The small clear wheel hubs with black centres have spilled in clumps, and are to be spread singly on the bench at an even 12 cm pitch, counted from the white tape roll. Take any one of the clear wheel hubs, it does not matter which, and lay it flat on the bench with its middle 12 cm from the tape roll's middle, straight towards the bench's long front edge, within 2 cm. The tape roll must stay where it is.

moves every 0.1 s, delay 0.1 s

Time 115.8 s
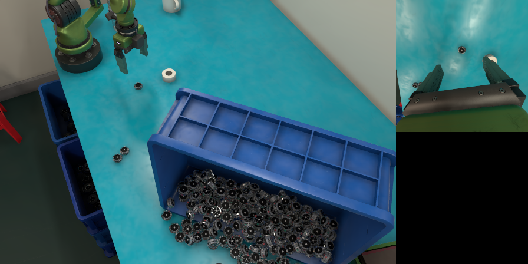C555 R444704465500600500556500583094e390604500

hold
hold
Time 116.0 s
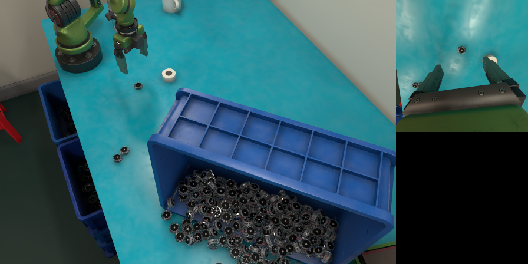C555 R444704465500600500556500583094e390604500

done
